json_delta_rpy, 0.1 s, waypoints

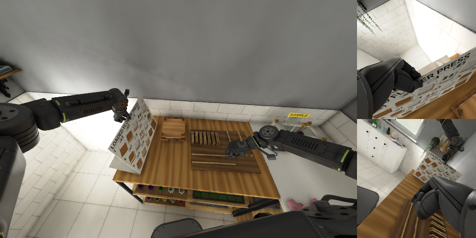R 355 -312 1040, -12 23 -97, 26 95 19, 0, tips 18 37 67, 15 40 104, 5 36 63, -9 34 55, -19 33 50. L 655 187 1110, 20 -39 -90, -27 -90 33, 0, tips 12 -32 104, 20 -42 105, 4 -42 105, -8 -35 47, -18 -35 43. Base. Head -10 46. Camera 135 -16 1598, 69 -12 -72, -17 -99 0

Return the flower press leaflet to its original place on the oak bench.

{"right": {"position": {"x": -0.8, "y": 0.3, "z": -0.1}, "rotation": {"roll": 0.5, "pitch": -0.5, "yaw": -0.2}, "thumb": {"thumb_x": 0.0, "thumb_y": 0.1, "thumb_z": 0.0}, "index": {"index_x": -0.7, "index_y": 1.5, "index_z": 0.9}, "middle": {"middle_x": -0.2, "middle_y": 0.8, "middle_z": 0.8}, "ring": {"ring_x": 0.0, "ring_y": 0.0, "ring_z": -0.1}, "little": {"little_x": 0.0, "little_y": 0.1, "little_z": 0.0}}, "left": {"position": {"x": -0.2, "y": -0.7, "z": 14.2}, "thumb": {"thumb_x": 4.6, "thumb_y": -30.4, "thumb_z": -17.5}, "index": {"index_x": -5.1, "index_y": 16.2, "index_z": -7.9}, "middle": {"middle_x": -1.1, "middle_y": 13.9, "middle_z": -7.8}, "ring": {"ring_x": -0.1, "ring_y": 0.8, "ring_z": 0.5}, "little": {"little_x": 0.6, "little_y": 0.7, "little_z": 0.6}}, "base": {"forward": -0.2, "left": 0.1, "turn_left": 0.0}, "head": {"pan": 0.6, "tilt": 0.0}}
